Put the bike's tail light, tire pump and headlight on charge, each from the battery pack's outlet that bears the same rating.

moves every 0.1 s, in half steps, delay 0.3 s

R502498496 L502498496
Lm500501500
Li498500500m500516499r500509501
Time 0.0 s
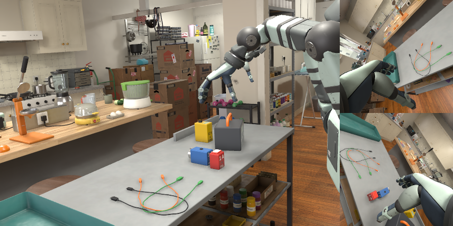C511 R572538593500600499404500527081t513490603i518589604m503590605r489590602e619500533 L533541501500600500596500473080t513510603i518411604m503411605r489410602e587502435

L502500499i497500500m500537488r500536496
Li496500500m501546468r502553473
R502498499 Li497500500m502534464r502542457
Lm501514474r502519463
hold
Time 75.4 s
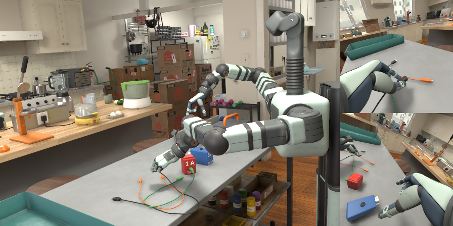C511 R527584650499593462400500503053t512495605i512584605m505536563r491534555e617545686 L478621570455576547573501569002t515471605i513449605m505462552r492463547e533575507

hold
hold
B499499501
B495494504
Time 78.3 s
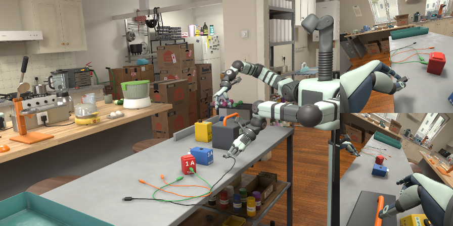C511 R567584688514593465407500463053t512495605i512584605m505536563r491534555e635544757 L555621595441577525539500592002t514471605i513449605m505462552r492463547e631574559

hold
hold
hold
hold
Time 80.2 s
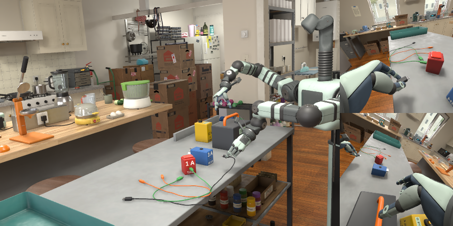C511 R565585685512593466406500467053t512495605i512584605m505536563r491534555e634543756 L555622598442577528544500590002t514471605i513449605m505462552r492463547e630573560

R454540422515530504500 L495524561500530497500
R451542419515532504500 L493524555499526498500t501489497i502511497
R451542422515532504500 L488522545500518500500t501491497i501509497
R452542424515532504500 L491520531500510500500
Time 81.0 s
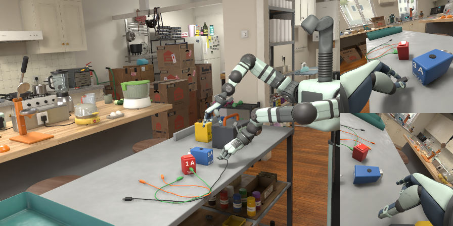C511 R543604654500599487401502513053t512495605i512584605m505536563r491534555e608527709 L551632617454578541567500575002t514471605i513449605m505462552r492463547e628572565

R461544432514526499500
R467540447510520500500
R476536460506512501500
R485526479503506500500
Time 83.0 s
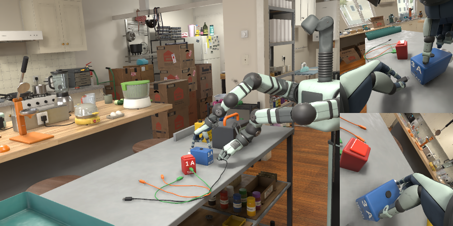C511 R529619635500600500407500537053t512495605i512584605m505536563r491534555e603548664 L551632617454578542567500574002t514471604i513449605m505462552r492463547e628572565

L498500501
L494500505497498500500
L490502507497496500500
L489502508497496500500
L489502505
L492502506498498501500
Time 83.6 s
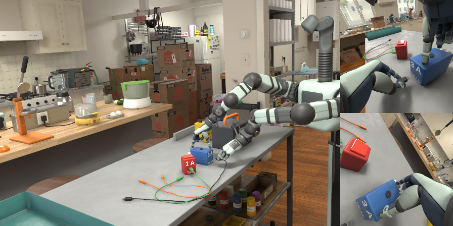C511 R529619635500600500407500537053t512495605i512584605m505536563r491534555e603548664 L550632618453579540566501575002t514471604i513449605m505462552r492463547e627573568

L497500502
hold
hold
hold
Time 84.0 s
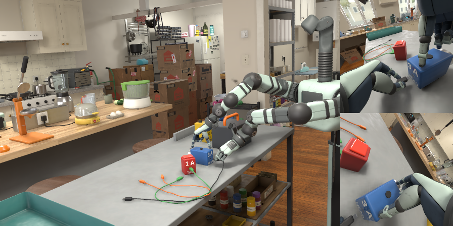C511 R529619635500600500407500537053t512495605i512584605m505536563r491534555e603548664 L547633619453579538565502576002t514471604i513449605m505462552r492463547e626573571

R501500502496488501500
R500500503492472499500
R498500504486456495500
R500502503482444496500
R500502503479438495500
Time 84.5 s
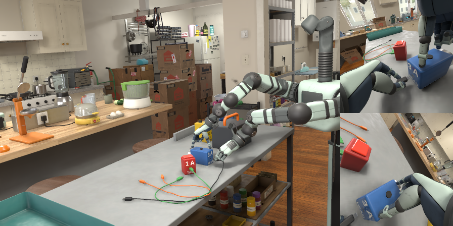C511 R529620635500600498405501531053t512495605i512584605m505536563r491534555e601546669 L547633619453579538565502576002t514471604i513449605m505462552r492463547e626573571

R498502501479436495500
R497504500481436494500
R497506500481438494500
R497512500481440494500
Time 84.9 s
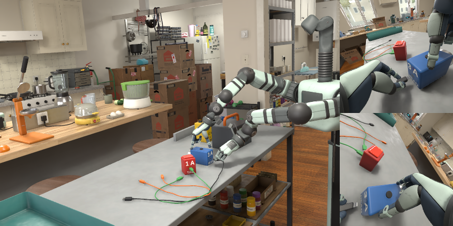C511 R528620635508599486402505482053t512495605i512584605m505536563r491534555e598543688 L547633619453579538565502576002t514471604i513449605m505462552r492463547e626573571

R497520500481442494500
R499530498482450496500
R502536499486458498500
R502534499492476499500
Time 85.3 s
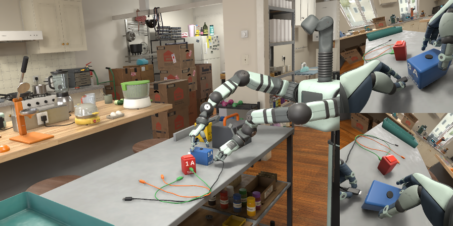C511 R527622635519596480417504444053t512495605i512584605m505536563r491534555e595552695 L547633619453579538565502576002t514471604i513449605m505462552r492463547e626573571

R507540500498492497500
R507546500
R507552500
hold
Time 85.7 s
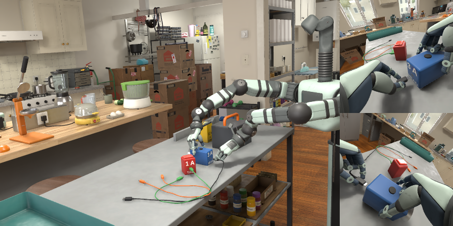C511 R527626635523595477434497425053t512495605i512584605m505536563r491533554e593561695 L548632619452579538565502576002t514471604i513449605m505462552r492463547e626573571

Rr501501503
Rr501502503
Rr501502504
Rt500501500i500499500
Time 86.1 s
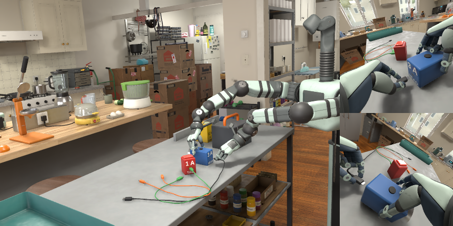C511 R526626634519595476435494424053t512495605i512584605m505536562r491532553e593562694 L548632619452579538565502576002t514471604i513449605m505462552r492463547e626573571

Rt500504500i500496500r500502503 L493502500
Ri500496500 L488504501
Rt500503500i500496500 L487506502
Rt500503500i500496500 L487506502500498500500
Rt500503500i500496500 L490504500
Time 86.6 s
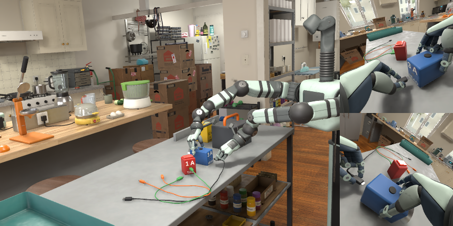C511 R526626634519595476435494424047t512498605i513580606m505536562r492532553e592562694 L548633619452579538565502576002t514471604i513449605m505462552r492463547e626573572

Rt500503500i500496500
Rt500498500i500496500
Ri500496500
Ri500496500
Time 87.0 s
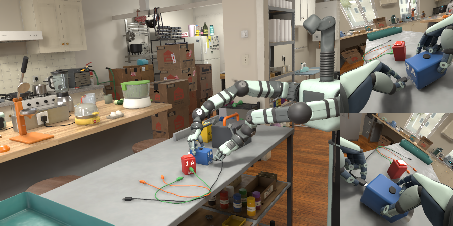C511 R526626634519595476435494424043t512500605i513574606m505536562r492532553e592562694 L546633620452579538564502577002t514471604i513449605m505462552r492463547e625574573

Rt500499500i500496500
Rt500499500i500496500
Ri500496500
Ri500495500
Rt500499500i500495500
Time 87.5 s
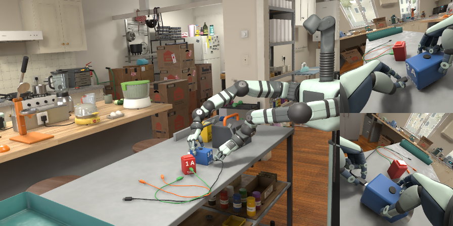C511 R526626634519595476435494424042t512498605i513569606m505536562r492532553e592562694 L546633619452579538564502577002t514471604i513449605m505462552r492463547e625574573

Rt500504500i500495499
Rt501519501i502483497m500500499r500502501
Rt502534498i504469490m500500497r500502500
Rt503543493i506461484r500501499
Rm500500497r500501499 L494504499
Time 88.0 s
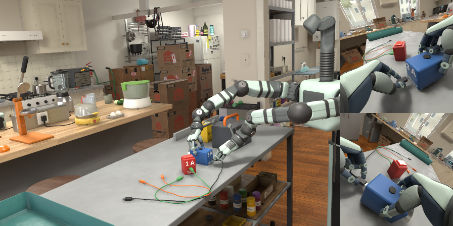C511 R526626634519595476435494424038t512501605i513565605m505536561r492532552e592562694 L546633619452579538564502577002t514471604i513449605m505462552r492463547e625574573

R514550505t503544491i506462483m500500497r500501499 L490506500
Rr500501499 L491508501
Rm500500497r500501499
hold
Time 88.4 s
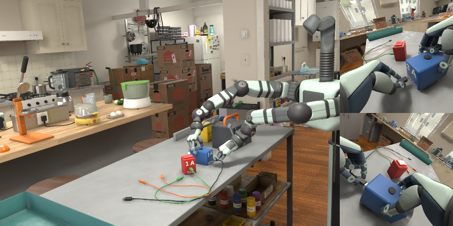C511 R526626634519595476435494424036t513501605i512563605m505537558r492533550e592562694 L545633619452579538564502577002t514471605i513449605m505462552r492463547e625574573

hold
Rm500500498r500501499 L498500501
L498498504
L499498506500502500500
Rm500500498r500501499
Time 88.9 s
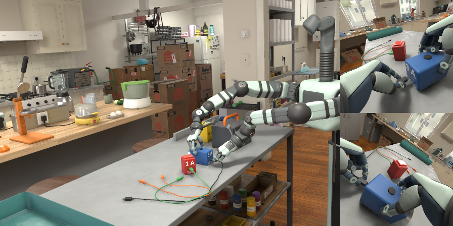C511 R526627634519595476435494424037t513500605i512562605m505537556r491534548e592562694 L545634619452579538564502577002t514471605i513449605m505462552r492463547e625574573

L498500501
hold
hold
hold
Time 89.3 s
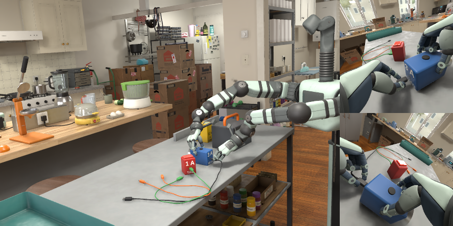C511 R526627634519595476435494424037t513500605i513562605m505538555r491535548e592562694 L545633620452579538564502576002t514471605i513449605m505462552r492463547e625574573

hold
hold
L498502501
hold
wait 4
